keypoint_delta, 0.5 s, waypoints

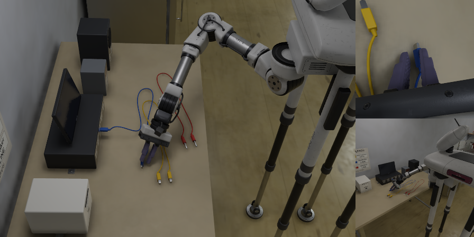R -62 1278 1026, -35 76 -55, -91 -42 -1, 16. Base. Camera 1304, 3 72 70, 100 -4 0

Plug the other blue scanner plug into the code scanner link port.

R449511511573491483583520483 B500500500
